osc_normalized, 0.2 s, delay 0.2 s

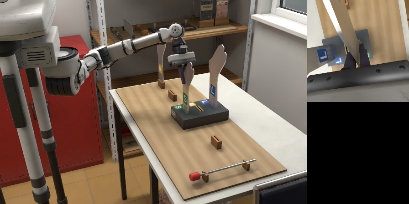R 739 175 208, 8 -46 -89, -99 -17 0, 10. Base. Camera 376 -1142 827, 14 87 -47, 98 -18 -3

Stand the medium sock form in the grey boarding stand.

[-0.002, 0.010, 0.015, 0.000, 0.000, 0.000, 0.82, 0.000, 0.000, 0.000]
